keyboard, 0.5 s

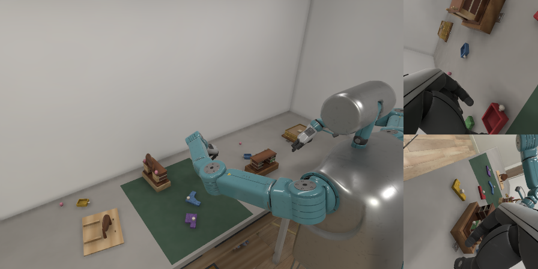R 482 740 1102, -23 92 32, -81 0 -58, 11, tips 15 29 125, 15 65 125, 6 44 74. L 33 791 1069, -20 92 34, -85 0 -52, 33, tips 15 -14 124, 15 -80 126, 6 -44 75. Base. Camera 844, 0 51 86, 100 -1 0

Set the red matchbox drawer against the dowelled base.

R> x1 L> d4 f31 s3
